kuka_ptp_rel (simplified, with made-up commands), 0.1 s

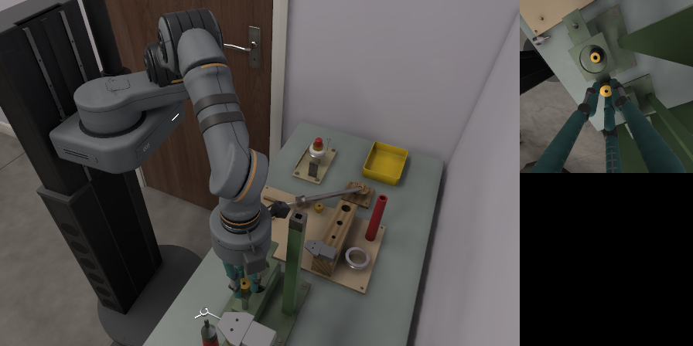R joints -45 92 50 75 -17 64 14, 483 -217 139, 0 0 -100, 98 22 0, 23. Torso joints 798. Base. Camera 654 -574 805, -26 68 -68, 93 36 0

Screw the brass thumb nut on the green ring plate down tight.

PTP_REL {A1 -1.23, A2 1.21, A3 0.91, A4 -1.65, A5 -0.29, A6 0.91, A7 -0.28}
GRIP(14.5)
SET_torso({t1 1.1})
